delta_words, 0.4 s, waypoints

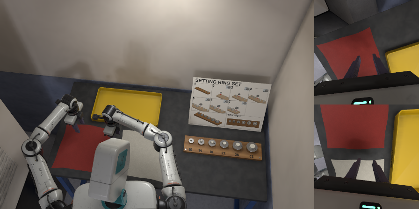R -257 1654 850, 0 100 0, 31 0 95, 47. L -465 1654 917, 0 100 0, 31 0 95, 47. Base. Camera 1739, -1 84 54, 100 2 0

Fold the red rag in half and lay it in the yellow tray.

R left 1 up 1 near 1 tipaway 0 L left 2 near 1 tipaway 0 B478499590
